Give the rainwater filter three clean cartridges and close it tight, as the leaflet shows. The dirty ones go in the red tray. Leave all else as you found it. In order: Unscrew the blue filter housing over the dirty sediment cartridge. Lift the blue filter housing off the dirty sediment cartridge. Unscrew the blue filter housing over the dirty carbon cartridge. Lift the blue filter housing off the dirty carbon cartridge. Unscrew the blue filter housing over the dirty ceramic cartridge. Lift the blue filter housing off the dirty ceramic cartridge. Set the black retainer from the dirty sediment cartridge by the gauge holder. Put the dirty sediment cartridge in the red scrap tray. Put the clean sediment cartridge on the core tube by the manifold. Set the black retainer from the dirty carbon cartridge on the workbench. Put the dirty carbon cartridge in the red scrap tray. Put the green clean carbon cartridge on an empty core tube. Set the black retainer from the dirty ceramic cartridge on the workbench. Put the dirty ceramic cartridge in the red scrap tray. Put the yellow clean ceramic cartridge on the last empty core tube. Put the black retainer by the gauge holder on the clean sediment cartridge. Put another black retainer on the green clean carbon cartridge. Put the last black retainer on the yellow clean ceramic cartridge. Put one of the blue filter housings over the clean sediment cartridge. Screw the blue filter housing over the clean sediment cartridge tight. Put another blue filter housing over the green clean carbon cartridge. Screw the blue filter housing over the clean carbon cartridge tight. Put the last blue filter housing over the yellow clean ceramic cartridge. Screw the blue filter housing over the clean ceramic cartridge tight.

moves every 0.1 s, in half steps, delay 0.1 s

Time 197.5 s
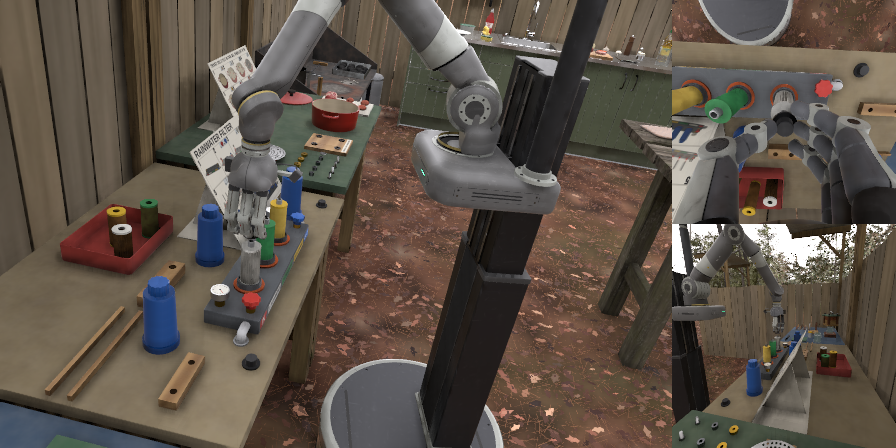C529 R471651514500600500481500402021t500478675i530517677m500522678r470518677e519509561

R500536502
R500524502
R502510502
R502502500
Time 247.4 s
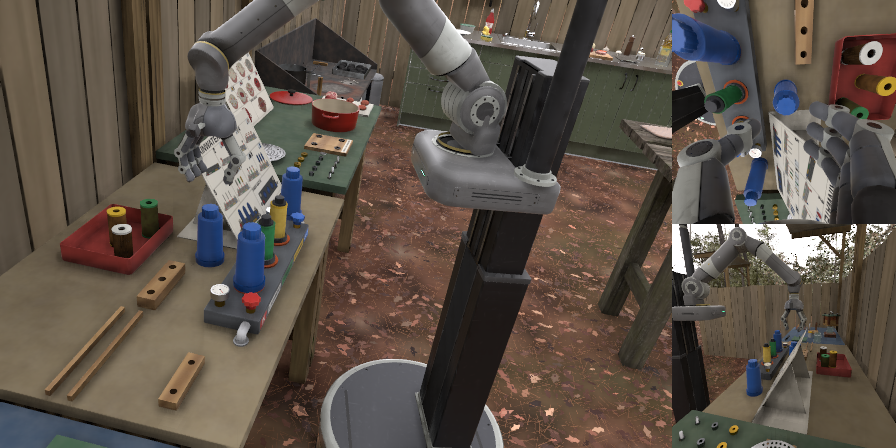C529 R441642552501600500402501519062t500456676i530542678m500542678r470541678e517512544

R500552500
R502524498
hold
hold
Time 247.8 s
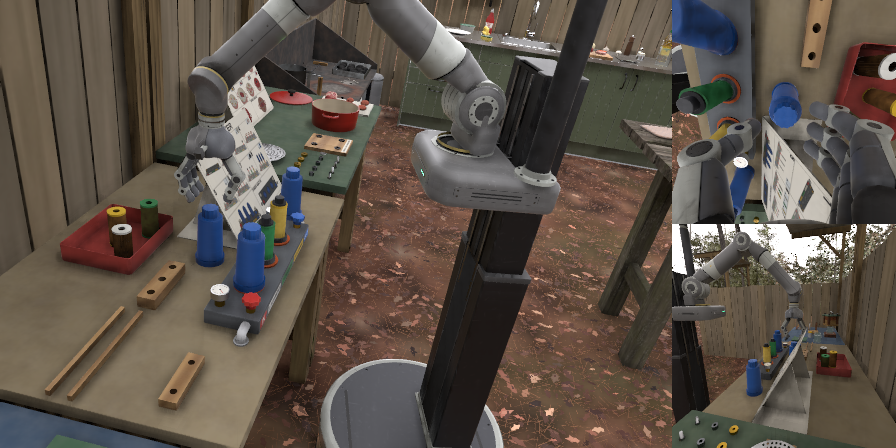C529 R441651552500600500401500515062t500456676i530542678m500542678r470541678e514516544

hold
R498522500t500501500
R498544500t500506500i500497500m500497500r500497500
R498550500t500503500
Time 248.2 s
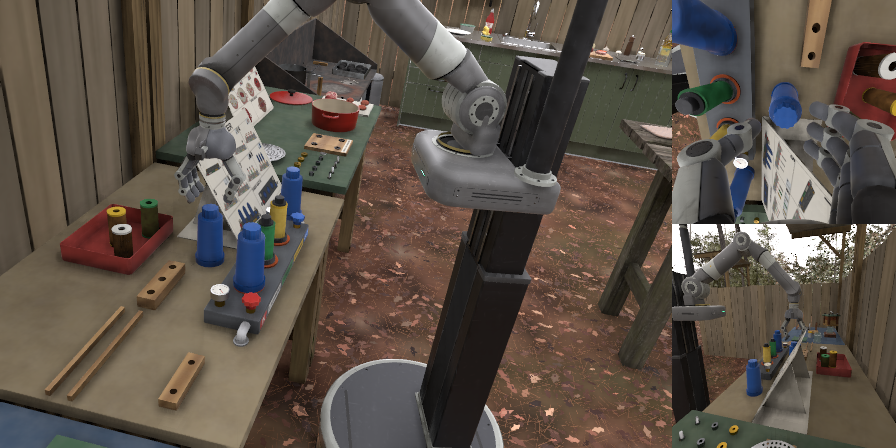C529 R441655552500600500401500515061t500457676i530541678m500542678r470541678e512519544

R498540500t500505500i500497500m500497500
R500522502t500512498i500493499m500493499r500493499
R502506502t500499500i500499500m500499500r500499500
Rt500497500r500501500
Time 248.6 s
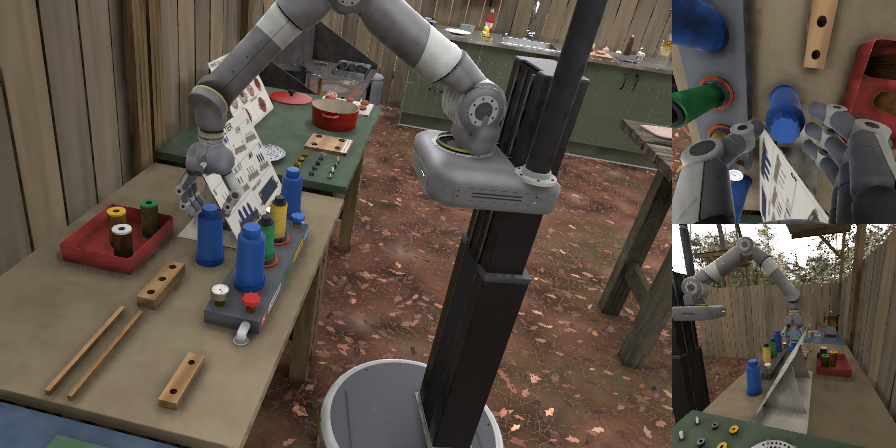C529 R440661552500600500401500515049t500464675i530537678m500537678r470536678e510522544

Rt500494501
Rt500504500i500496500m500496500r500496500
Rt500511500i500488500m500488500r500489500
Rr500489500
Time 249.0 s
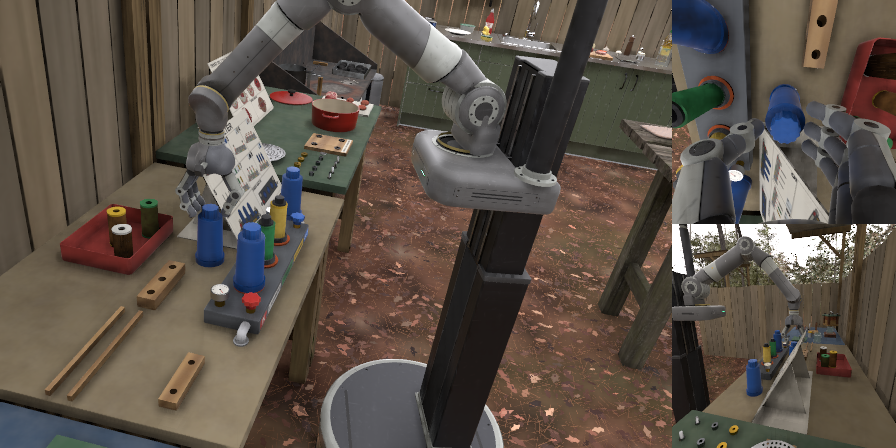C529 R440661552500600500401500515051t500462676i530536678m500536678r470536678e510522544

Rt500511500i500488500m500488500r500489500
Rt500499500i500501500m500501500r500501500
Rt500502499i500501500m500498499r500502500
Rt500505498i500501499m500496498r500501499
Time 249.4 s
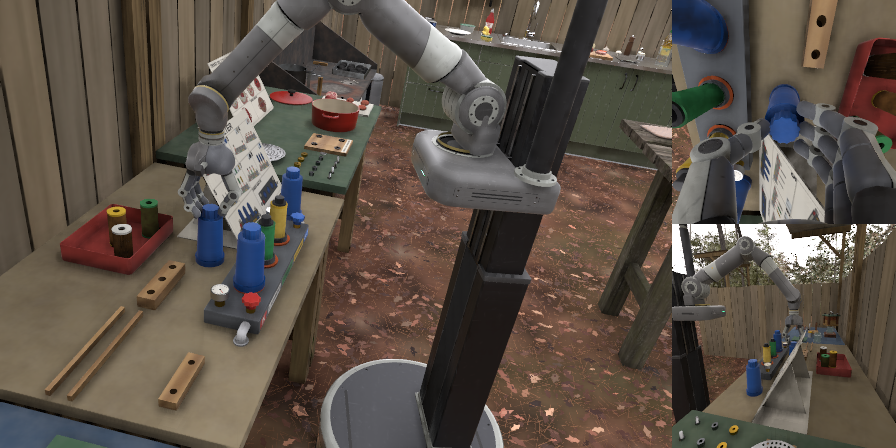C529 R440661552500600500401500515038t500469676i530526678m500531679r470527678e510522544

Rt500508498i500498499m500494498r500498499
R500494500t500507498
R500470500t500508498i500497499m500492498r500496500
R500442500i500497499m500491498
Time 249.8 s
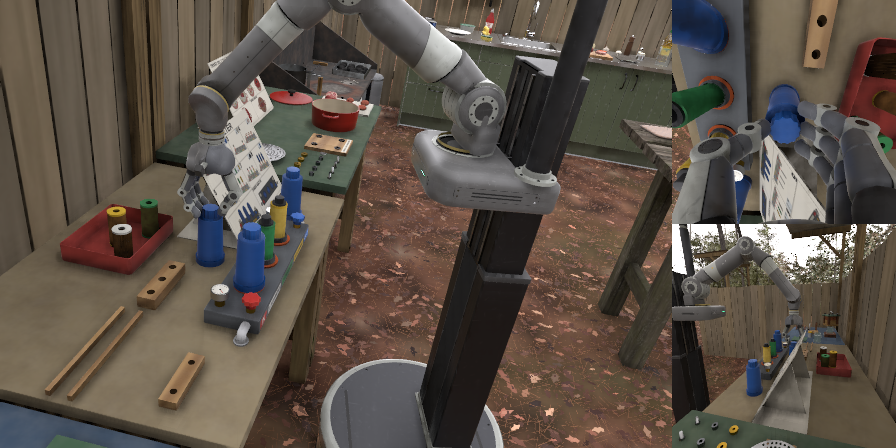C529 R440660552500600500401500515037t500471675i530526677m500531678r470527677e511520544

R500416500
R502406500500492500500i500498500m500490498
R510416497500460498500r500499500e539456507
R520430494500426498500
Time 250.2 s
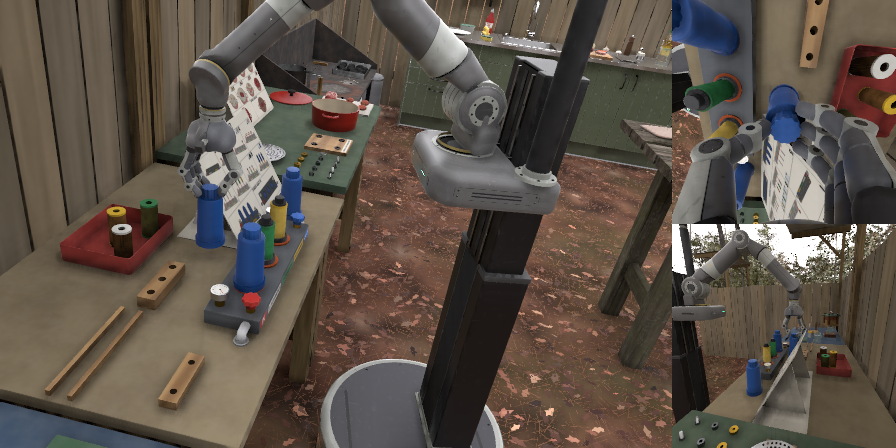C529 R441640552499600500400499501036t500472675i530523677m500531678r470524677e519510545

R525440492500410500500
R530442493500406500500
R534442493502406498500
R533442491502406498500
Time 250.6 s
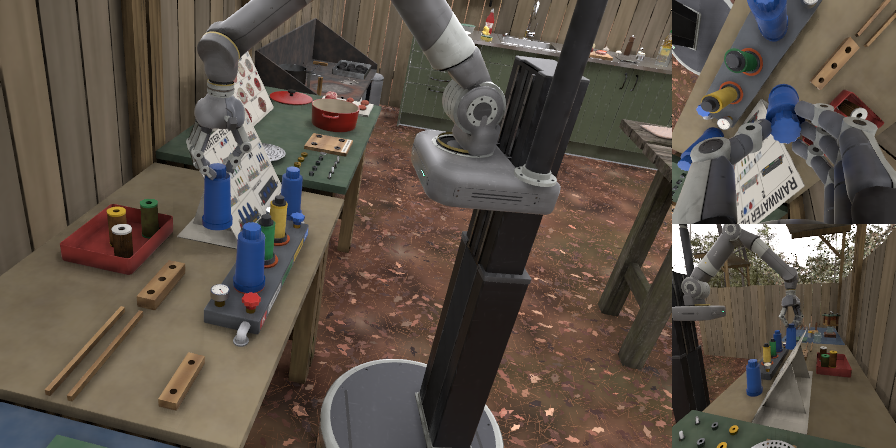C529 R447628550499600500418499442036t500472675i530522677m500531678r470523677e529500551

R533444489500406498500
R537446491500406498500
R543452490500406498500
R551460486500408498500
